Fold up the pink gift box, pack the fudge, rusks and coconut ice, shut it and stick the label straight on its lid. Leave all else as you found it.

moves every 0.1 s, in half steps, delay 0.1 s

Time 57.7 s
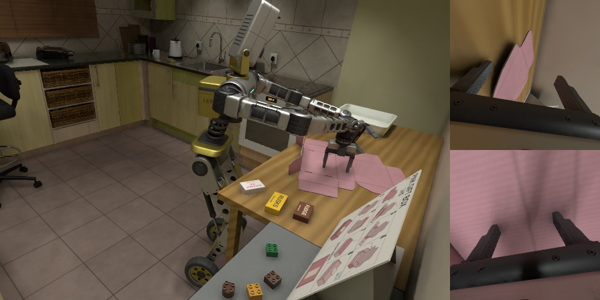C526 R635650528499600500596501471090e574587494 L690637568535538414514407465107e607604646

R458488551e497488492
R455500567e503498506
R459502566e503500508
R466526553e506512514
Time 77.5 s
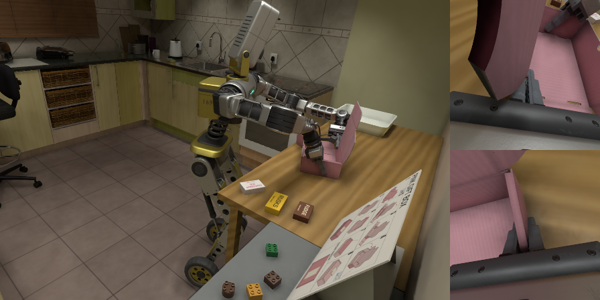C526 R618647512548586485469501405010e552575466 L649639560472546416405499531003e605611648

R501502501499502501495
R501502501500502500495
hold
hold
R501510501501500501506
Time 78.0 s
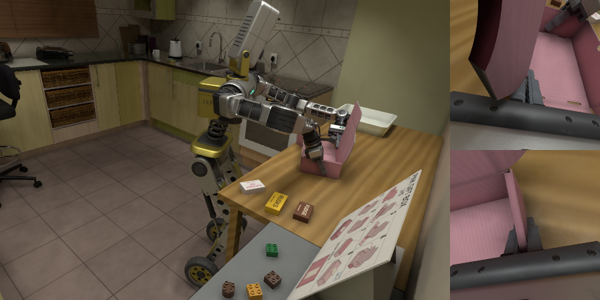C526 R618647512548586484469500405009e552575466 L649639560472546416405499531003e605611648

R501518501
R501528501
R501536501
R500538500500502503500e509510505
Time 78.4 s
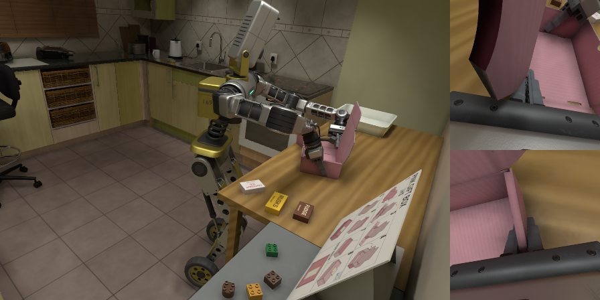C526 R618648512548586484469500405010e552575466 L648639560472546415405500531003e605611648

R500540500
R503542500
R503542500
hold
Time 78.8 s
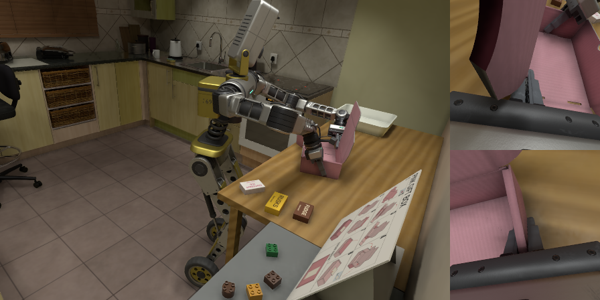C526 R618649512547587485469500405010e553575467 L648639560473546415405500531003e605610647

hold
hold
hold
hold
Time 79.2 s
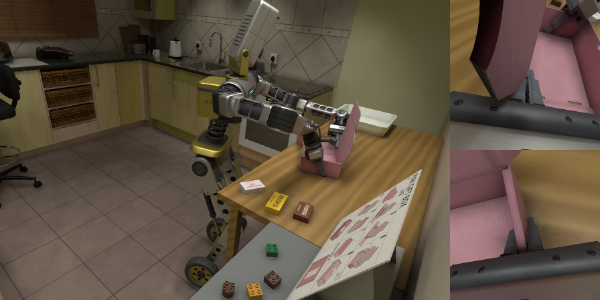C526 R618649512547587485469500405009e553575467 L648639560473546415405500531003e605610647

hold
R503520500500500497490 L503504503499500501517
R503504500 L503504508501500501527
R503500500 L509506535511500497500
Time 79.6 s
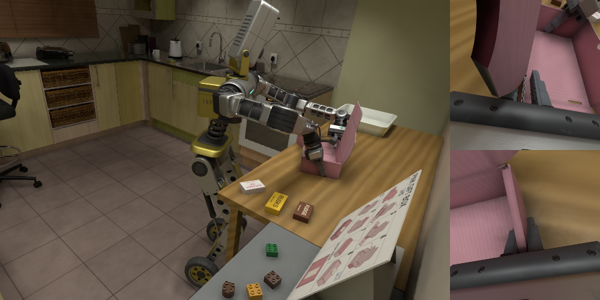C526 R618649512546587485469500405009e553575467 L649639560473546415405500531029e604611648

L513510563527500492510
L510514575538494491500
L503512565544484494510
L491508543534474501500
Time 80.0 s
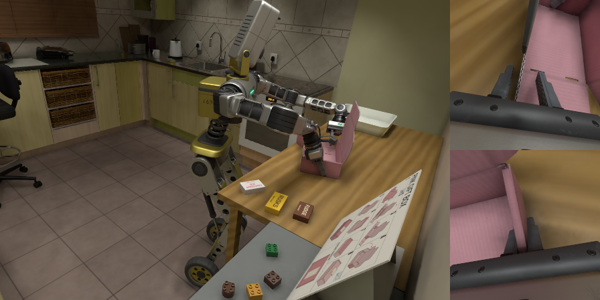C526 R618649512547587485469500405009e553575466 L650642573478564427404499527049e604606655

L477504522519466509510e485478552
L471504511513464512500
L471502506513462512505
L470500497513458512500
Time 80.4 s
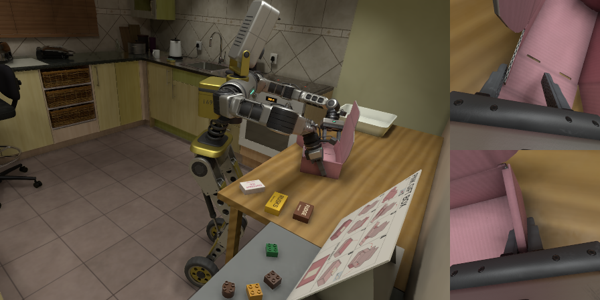C526 R618649513547587485469500405009e552575466 L646642578492575434400490501065e601601666

R503502500499502499500 L470498489512454514505
L468498484513452515500
L470498483515452516500
L475498477513452515500
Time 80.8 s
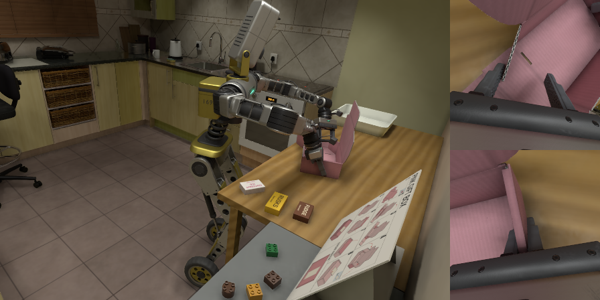C526 R618649513547587485470500405009e553575466 L639642576506581442407483466070e599598670

L480500471513454515500
L483500471516454515500
L484500470516452515500
L490500469515450513500e527490446
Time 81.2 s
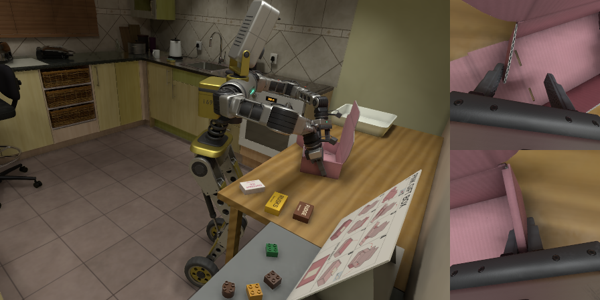C526 R618649513547587485469500405009e553575467 L635642570515588456427480435070e603596664

L496502469513452515500e527486441
L497502468513452515500e524492435
L496502466513456512500
L494502459507472507500
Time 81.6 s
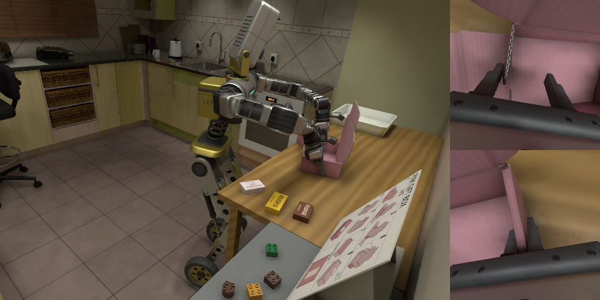C526 R618649513547587485469500405009e553575467 L633642562519595474461483409070e610594647

L494502451
L497500453
L503500462
L510500466
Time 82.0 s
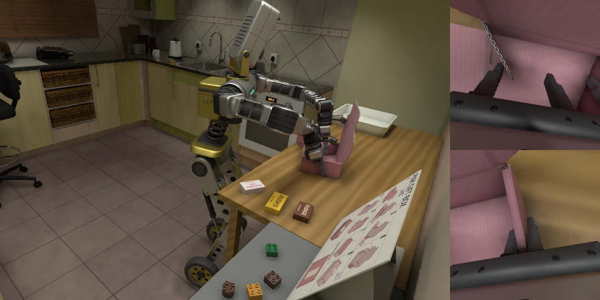C526 R618649512547587485469500405009e553575467 L632642553519595476466483408070e611594639

L513500465
L513500474
L513500482500500500500
L510500492
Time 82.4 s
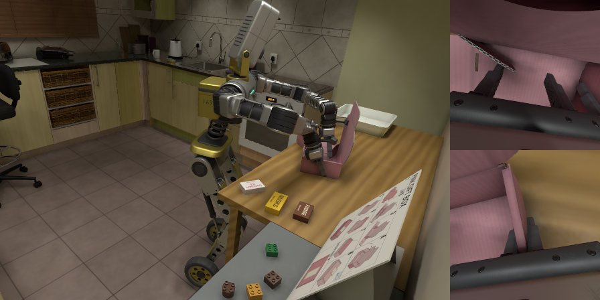C526 R618649512547587485469500405009e553575467 L635642547519595476465483408070e612594632

L500500503
L482500532
L465502562501500501478
L466506585506500505500e492494580
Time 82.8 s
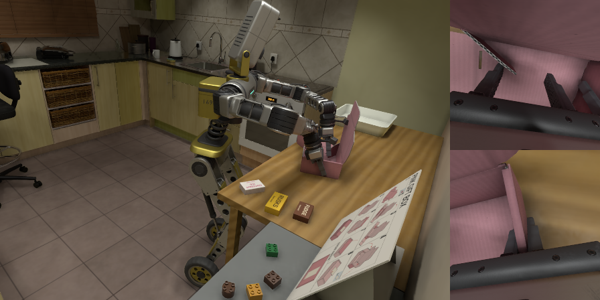C526 R618649512547587485469500405009e553575467 L633642551519595476465483408070e612594634

L475508599512500511460
L484508607516498512500
L488506608518498513482
L492504607516498515500
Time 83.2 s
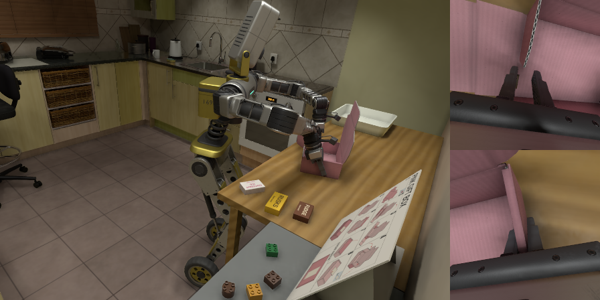C526 R618649512547587485469500405009e553575467 L628643572513598484467489406011e609593650

L496502605515498513495
L489506601516500512500
L474508590516500512500
L443508562512498511500e476488544
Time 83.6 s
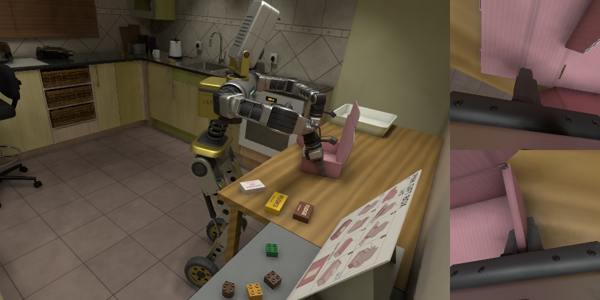C526 R618649512547587485469500405009e553575467 L626644595504600496468497405000e604591665

L412504534
L398500505
L404500480501500501500
L447500449
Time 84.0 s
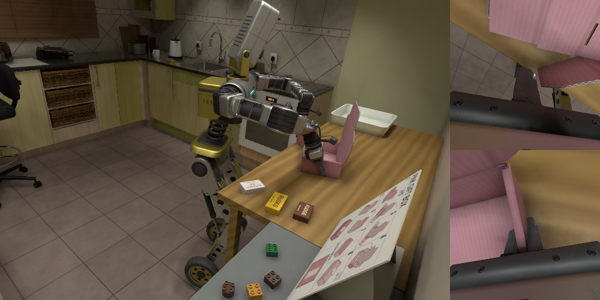C526 R618649513547587485469500405009e553575467 L607645600500600499469499405000e599590673

L488500427
L503500446
L502500480500500500500
hold
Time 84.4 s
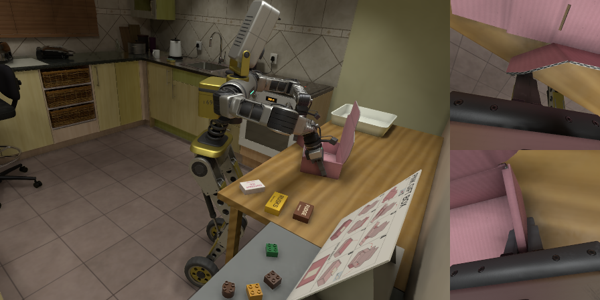C526 R618649513546587485469500405009e553575467 L603645589500600500469500405000e605593662

hold
hold
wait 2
L500498500
hold
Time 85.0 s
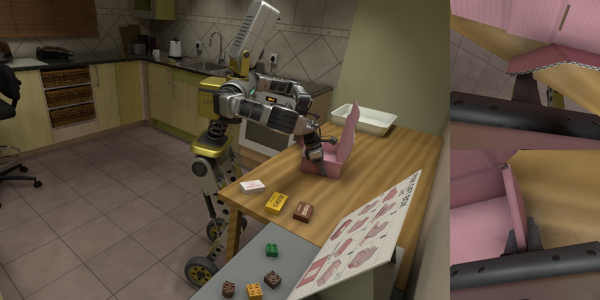C526 R618649513547587485469500405009e553575467 L603645589500600500469500405000e605593661

hold
hold
L525502512
L549502520
L559500516
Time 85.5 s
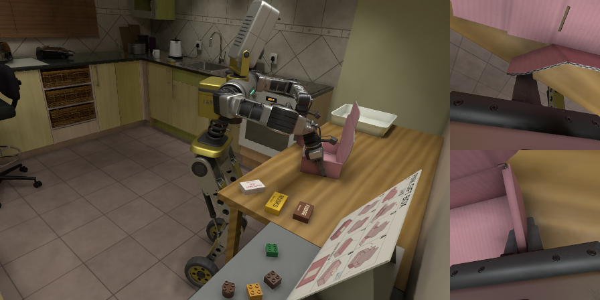C526 R618649513547587485469500405009e553575467 L605644590500600500469500405000e605592662

L560500503
L560500487
L557500473
L548500462
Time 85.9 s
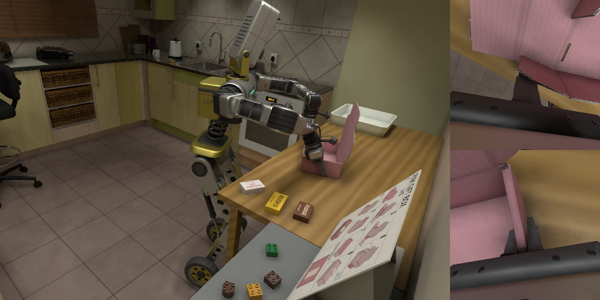C526 R618649512547587485469500405009e553575467 L618644591500600500469500405000e605592662

L539500454e519496452
L527504446e519496447
L516508441
L502510439
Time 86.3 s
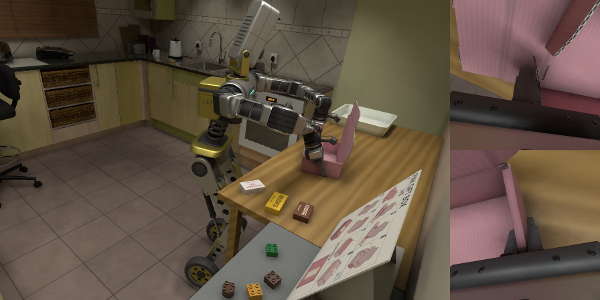C526 R618649512546587484468500405009e553575467 L626645581500600500469500405000e609592651

L487510440
L474510446
L461506454
L452502464
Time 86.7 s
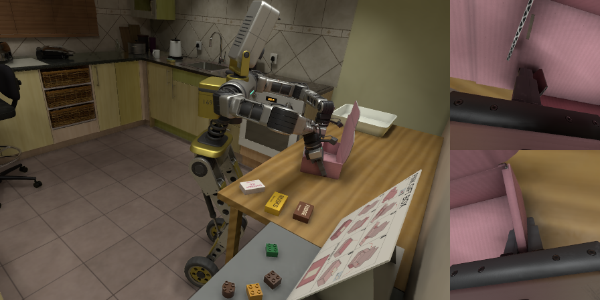C526 R618649512546587484468500405009e553575467 L624647569500600500469500405000e612593640

L449500475
L468500487
L488496489
L497470462
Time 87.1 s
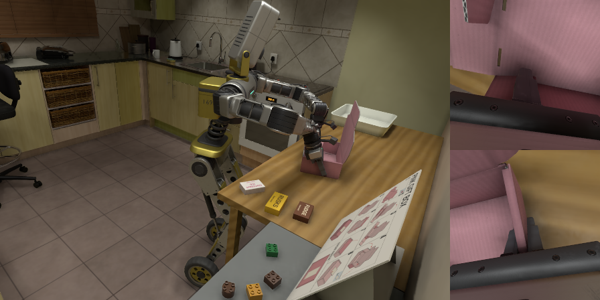C526 R618649513547587485469500405009e553575467 L615647563500600500469500405000e612595635

L500436435e506462435
L518410454e505448450
L539402495e504446493
L554424541490500502500
